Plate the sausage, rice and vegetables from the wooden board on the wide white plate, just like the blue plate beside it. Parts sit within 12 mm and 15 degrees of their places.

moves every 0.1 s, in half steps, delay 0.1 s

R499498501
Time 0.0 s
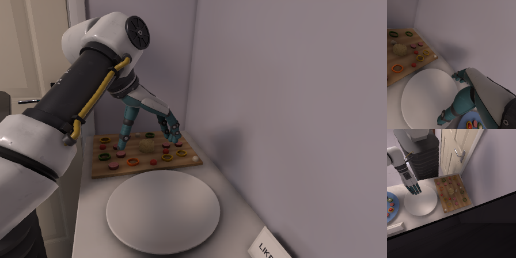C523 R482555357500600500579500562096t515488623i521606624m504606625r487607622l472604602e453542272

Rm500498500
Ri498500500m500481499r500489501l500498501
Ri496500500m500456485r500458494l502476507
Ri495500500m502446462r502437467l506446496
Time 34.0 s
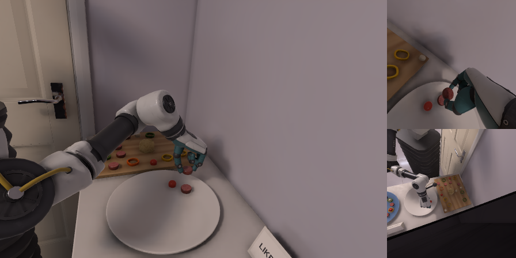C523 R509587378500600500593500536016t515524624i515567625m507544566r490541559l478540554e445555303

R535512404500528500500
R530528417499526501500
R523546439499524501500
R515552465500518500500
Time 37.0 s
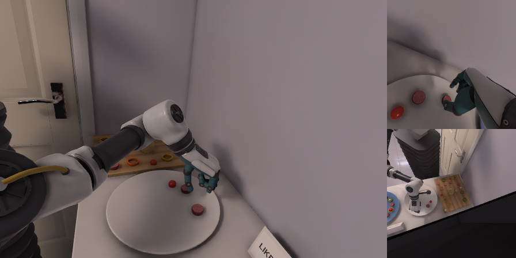C523 R517590365500600500600500503020t515522624i515570625m507544573r490540565l479539559e450545292

R495488620500528500500t500499500i500502500m500500501r500500501l500500501
R493496624497528500500i500501500
R494496626499528499500t500499500
R496496624499530499500
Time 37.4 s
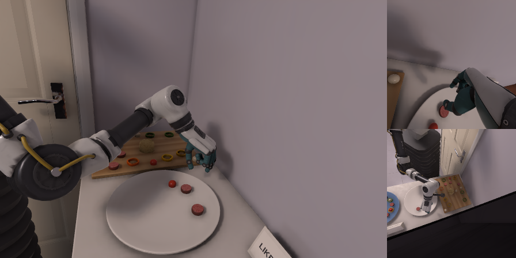C523 R517588388499600500599501485021t515522624i515572625m506544574r490540566l479539560e442561328

R496496622501530499500l500500499
R495500614500526500500
R494502602500524500500
R494510575499518499500
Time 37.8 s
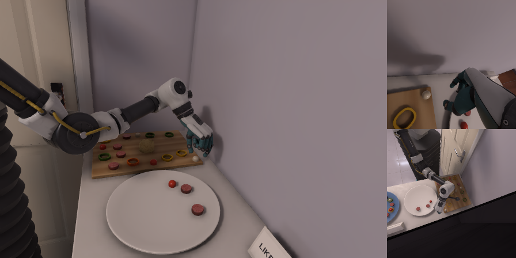C523 R516588411499600500594501467021t515522624i515572625m506544574r490540566l479539559e437555359

R496514552500514497500
R496514525501508499500
R498508510
R499504501500502500500
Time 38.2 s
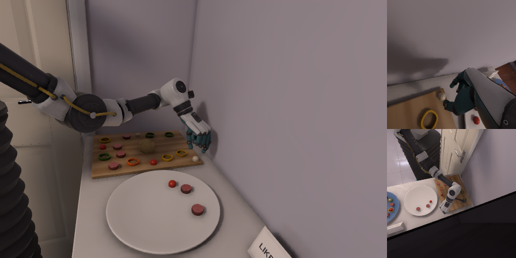C523 R516591420500600500591500459021t515522624i515572625m506544574r490540566l479539559e437547372

R497502500500502500500
hold
hold
hold
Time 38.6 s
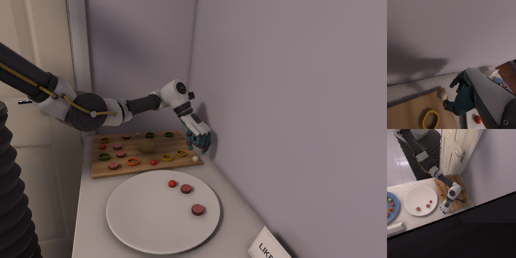C523 R516592420500600500591500458021t515522624i515572625m506544574r490540566l479539559e437547373

hold
hold
hold
R497494497
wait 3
R497512497
R497526494
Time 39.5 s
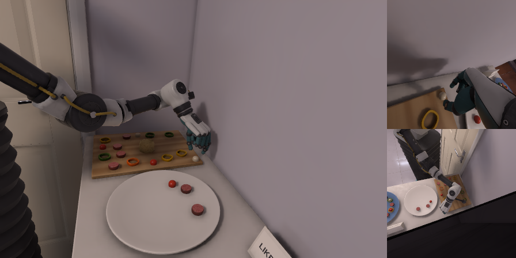C523 R516592420500600500591500458021t515522624i515572625m506544574r490540566l479539559e437547372

R497538494t500504500i500496500m500500499r500500499
R499534499m499500500
R497524500t500504500i500496500
Rt500504500i500496500m500500501
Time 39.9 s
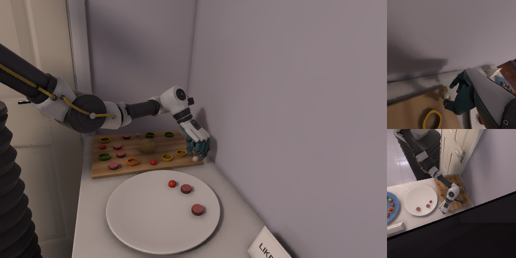C523 R516598419500600500591500458017t515525624i515569625m506544574r490540566l479539559e437547372

R497500500i500496500
Rt500503500i500495500
Rt500504500i500495500r500500501
Ri500495500
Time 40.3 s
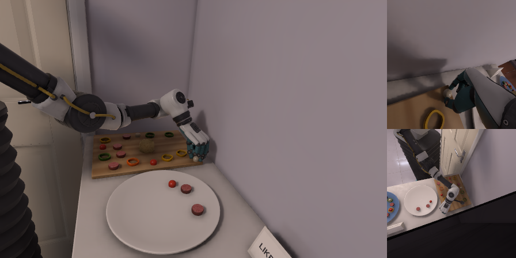C523 R516600419500600500591500458010t515528624i515565625m506544574r490540566l479539559e437547372

Rt500501499i500498499
R497490500t500505498i501494498m500500497r500501498l500500499
R497482497i501495498r500500497l501500497
R498466491500496500500t500506499m500500497r500500497
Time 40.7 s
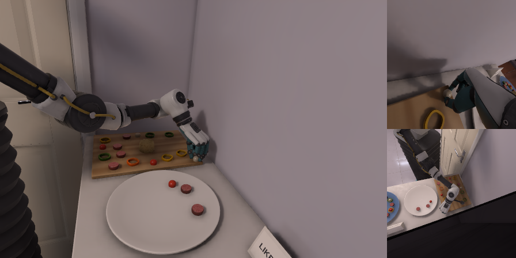C523 R516600419500600500591500458009t515529624i515562625m506544574r490540566l478539559e437547372

R498450477500488500500m500500497r500500497l501500497
R498444459500480500500m500500497r500500497
R498450438500476500500m500500497l500501498
R498466416500474500500m500500497r499501498
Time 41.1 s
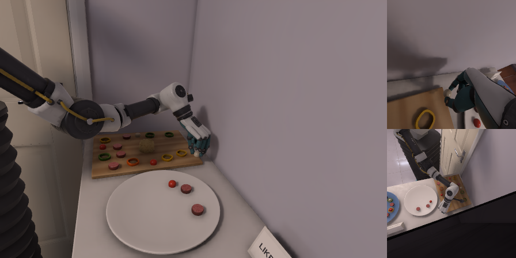C523 R516592416500600500593500464008t515530624i516562625m506544570r491540562l479539555e436551367

R497478401500470500500
R498488389500466500500
R498494384500464500500
R498498381500464500500
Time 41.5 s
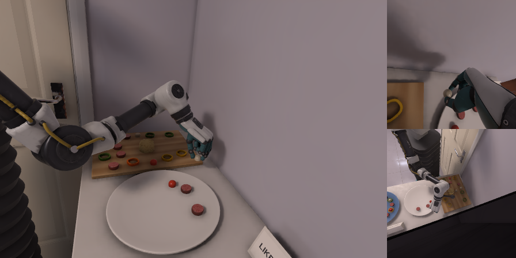C523 R516588398500600500598500483008t515530624i516562625m507544567r490541560l479540554e438560345

R498506381500464500500t501505499r500501499l500500499
R496520394500464500500
R495540416500468500500
R494550449501476501500
